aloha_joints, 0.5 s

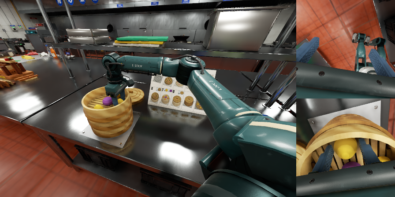R joints 100 28 -95 77 -81 93 7, 541 -148 968, -1 0 -100, -66 75 0, 57. L joints -4 136 19 85 136 -103 10, 372 403 1208, 0 0 -100, 0 -100 0, 110. Torso joints 336. Base. Head -32 34. Camera 105 -47 1282, 70 -44 -56, -53 -85 0
[-0.070, 2.369, 0.335, 1.486, 2.368, -1.795, 0.181, 1.00, 1.751, 0.496, -1.650, 1.344, -1.414, 1.617, 0.126, 0.52, 0.336, 0.000, 0.000, 0.000, -0.558, 0.594]

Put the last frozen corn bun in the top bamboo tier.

[-0.069, 2.368, 0.335, 1.486, 2.368, -1.795, 0.181, 1.00, 1.786, 0.493, -1.633, 1.329, -1.393, 1.658, 0.119, 0.57, 0.336, 0.000, 0.000, 0.000, -0.557, 0.594]
